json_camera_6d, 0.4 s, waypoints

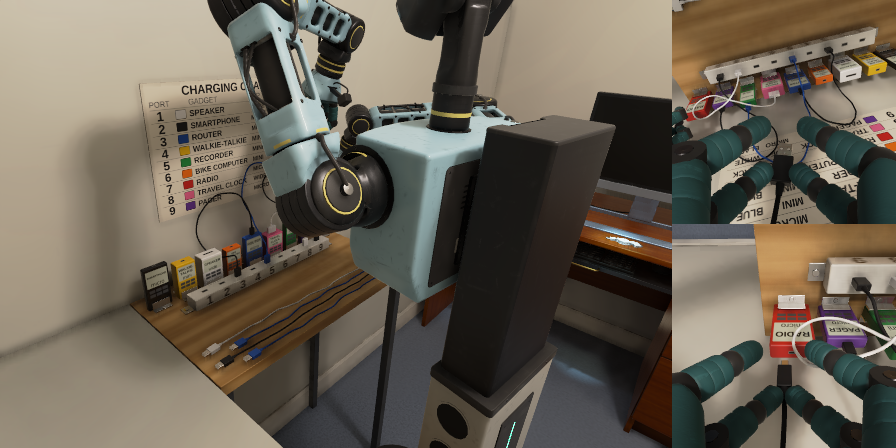R -3 -105 1211, -29 74 60, -66 30 -69, 27, tips 19 -22 131, 19 22 131, -19 8 131, -19 -8 131. L -64 -208 925, -35 78 52, -78 7 -63, 17, tips 18 16 131, 19 -17 131, -19 -15 130, -19 12 129. Base. Camera 579, 5 -91 -42
{"right": {"position": [-0.003, -0.105, 1.211], "rotation": [0.694, 0.595, -0.406, -0.662, 0.304, -0.686], "gripper": 0.027, "thumb": [0.019, -0.022, 0.131], "index": [0.019, 0.022, 0.131], "middle": [-0.019, 0.008, 0.131], "ring": [-0.019, -0.008, 0.131]}, "left": {"position": [-0.064, -0.208, 0.925], "rotation": [0.526, 0.623, -0.579, -0.776, 0.072, -0.627], "gripper": 0.017, "thumb": [0.018, 0.016, 0.131], "index": [0.019, -0.017, 0.131], "middle": [-0.019, -0.015, 0.130], "ring": [-0.019, 0.012, 0.129]}, "base": [0.000, 0.000, 0.000]}

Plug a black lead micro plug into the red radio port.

{"right": {"position": [-0.025, -0.096, 1.230], "rotation": [0.689, 0.605, -0.399, -0.661, 0.301, -0.687], "gripper": 0.027, "thumb": [0.019, -0.022, 0.131], "index": [0.019, 0.022, 0.131], "middle": [-0.019, -0.008, 0.123], "ring": [-0.019, 0.008, 0.123]}, "left": {"position": [-0.053, -0.200, 0.955], "rotation": [0.668, 0.649, -0.365, -0.660, 0.289, -0.694], "gripper": 0.017, "thumb": [0.018, 0.016, 0.131], "index": [0.019, -0.016, 0.131], "middle": [-0.019, 0.001, 0.124], "ring": [-0.019, -0.002, 0.123]}, "base": [0.000, 0.000, 0.000]}
